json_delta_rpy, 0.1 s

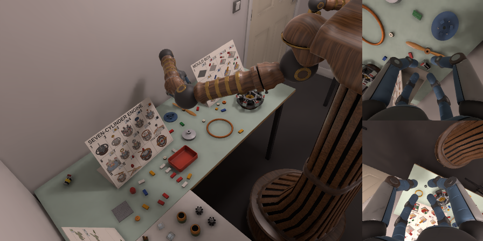R 435 -300 1116, 0 0 -100, 10 100 0, 43, tips 0 -32 179, 32 0 179, 0 31 179, -32 0 179. L 742 374 945, -6 -22 -97, 15 96 -23, 50, tips 0 43 179, 29 0 179, 0 -27 179, -30 0 179. Base. Camera -408 982 1965, 64 -32 -70, -52 -85 -9

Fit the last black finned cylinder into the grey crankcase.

{"left": {"position": {"x": 7.4, "y": -11.7, "z": -15.9}}}
